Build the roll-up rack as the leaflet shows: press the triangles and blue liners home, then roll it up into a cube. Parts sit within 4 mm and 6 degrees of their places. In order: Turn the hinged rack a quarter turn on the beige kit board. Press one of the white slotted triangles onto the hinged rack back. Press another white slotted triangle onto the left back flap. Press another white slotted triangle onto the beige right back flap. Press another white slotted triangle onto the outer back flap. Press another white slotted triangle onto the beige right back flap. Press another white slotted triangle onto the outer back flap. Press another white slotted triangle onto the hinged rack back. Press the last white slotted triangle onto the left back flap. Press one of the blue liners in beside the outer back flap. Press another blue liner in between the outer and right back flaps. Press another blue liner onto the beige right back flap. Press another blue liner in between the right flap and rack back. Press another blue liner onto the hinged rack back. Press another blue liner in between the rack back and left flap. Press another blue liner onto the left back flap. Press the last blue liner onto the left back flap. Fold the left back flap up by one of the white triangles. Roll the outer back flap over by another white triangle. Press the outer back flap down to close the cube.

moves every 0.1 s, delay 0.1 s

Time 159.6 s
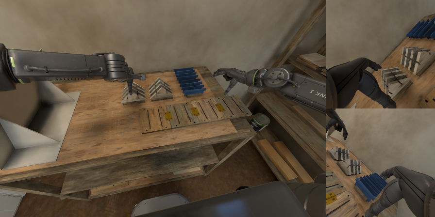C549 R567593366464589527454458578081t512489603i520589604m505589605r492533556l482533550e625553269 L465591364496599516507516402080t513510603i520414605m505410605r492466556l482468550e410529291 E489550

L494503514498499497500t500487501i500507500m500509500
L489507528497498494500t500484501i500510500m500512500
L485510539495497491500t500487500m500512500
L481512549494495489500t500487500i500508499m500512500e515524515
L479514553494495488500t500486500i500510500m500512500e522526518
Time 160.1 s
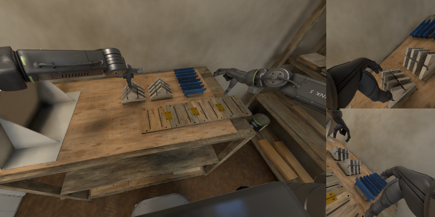C549 R567593366464589527454458578081t512489603i520589604m505589605r492533556l482533550e625553269 L462594374503599510511510401056t513493604i520425606m505423605r492466556l482468550e411533293 E489550

L480516552495495489500t500485500i500511500m500512500e527531519
L482519546496496490500t500488500i500512500m500512500
L487520532497497493500t500497500i500512500m500512500
L492519518t500498500i500506500m500505500
L495513507500499498500t500498500i500506500m500505500
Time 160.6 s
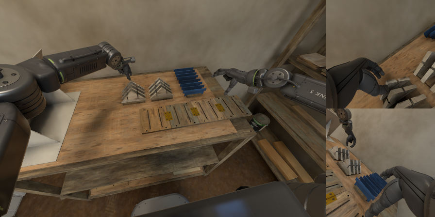C549 R567593365464589527454458578081t512489603i520589604m505589605r492533556l482533550e625553269 L456601393516599503517500402023t513478605i520442606m505442605r492466556l482468550e421545300 E489550

Lt500494499i500503499m500502499r500500499
L499502500t502479492i499511496m500510496r500500498l500499498
Lt500496499i500503499m500502499r500500499l500499500
L500500499t501487495i499508498m500507498r500500499l500500499
Lt499511504i501495502m500497503r500500501l500500501
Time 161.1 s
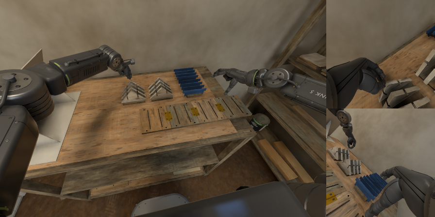C549 R567593365464589527454458578081t512489603i520589604m505589605r492533556l482533550e625553269 L455604395517598503518500402003t513465601i519450604m505449603r492466554l482467549e423549301 E489550

L499499498m500497502
hold
hold
Lt500502500
L499500498l501500500
L500504499
